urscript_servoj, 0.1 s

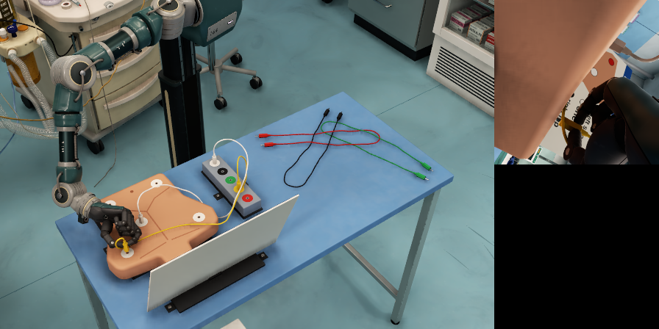R joints 75 92 -138 63 60 63 -48, 392 -674 94, 86 -46 -21, 46 89 -3, 0, tips 18 36 106, 19 57 109, 7 45 62, -10 43 56, -22 42 51. Torso joints 766. Base. Camera 1288 -1212 1340, -48 54 -69, 76 66 -1
servoj([1.3025, 1.6074, -2.4006, 1.1051, 1.0431, 1.1060, -0.8311])
rq_move(254)
set_thumb([0.018, 0.036, 0.106])
set_index([0.019, 0.057, 0.109])
set_middle([0.007, 0.045, 0.062])
set_ring([-0.010, 0.043, 0.056])
set_little([-0.022, 0.042, 0.051])
set_torso([0.766])
set_base([0.000, 0.000, 0.0000])

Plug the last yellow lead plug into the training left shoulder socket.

servoj([1.2924, 1.5924, -2.4131, 1.0918, 1.0648, 1.1189, -0.8349])
rq_move(255)
set_thumb([0.021, 0.059, 0.090])
set_index([0.023, 0.035, 0.091])
set_ring([-0.010, 0.043, 0.055])
set_little([-0.021, 0.042, 0.051])
set_base([0.000, 0.000, -0.0004])
